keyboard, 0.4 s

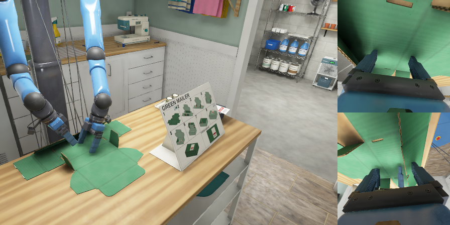R -402 647 876, 42 89 18, -67 17 72, 94. L -330 691 890, -30 89 -35, 75 0 -66, 88. Base. Camera 711, 4 48 88, 100 -8 0

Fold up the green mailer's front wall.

R> a27 r16 w25 k7 e1 j3 x1
